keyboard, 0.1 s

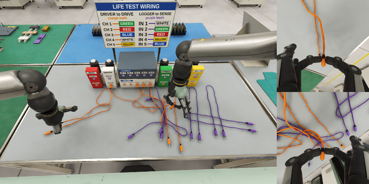R 191 583 339, 1 96 -28, 76 -19 -63, 5, tips 0 -13 129, 23 79 145, 0 10 131, -23 77 145. L -387 587 244, -24 97 4, 32 12 -94, 6, tips 0 14 129, 23 -78 145, 0 -9 130, -23 -78 145. Base. Head -2 53. Camera 697, 0 80 60, 100 0 0

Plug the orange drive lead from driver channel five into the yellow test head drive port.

R> d11 f2 w5 k1 e7 l1 x5 L> d19 w10 i1 e6 x6
